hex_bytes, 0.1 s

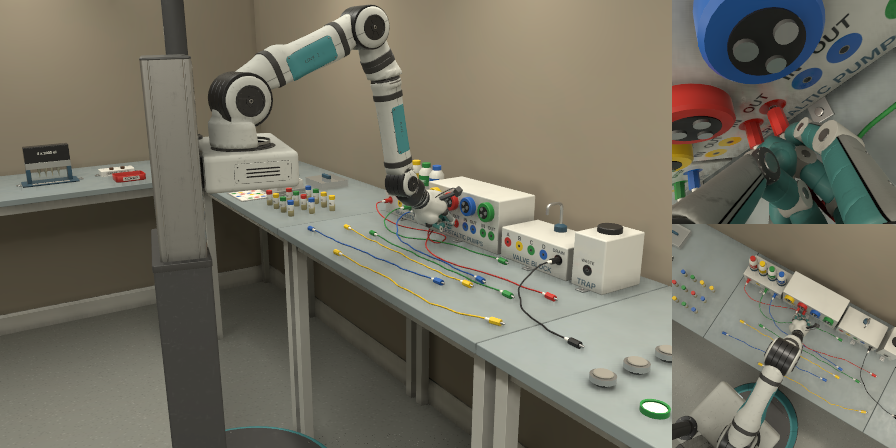R 305 521 1828, 57 61 55, -64 75 -16, 20, tips 0 30 92, 9 2 146, -4 -9 128, 7 -12 111, -10 2 146. Base. Camera 578, -1 27 96, 100 3 0

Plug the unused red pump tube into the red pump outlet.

7F77F58068157EC7E2D248008078118008008007D07BB77F8197DA775800800800800800800
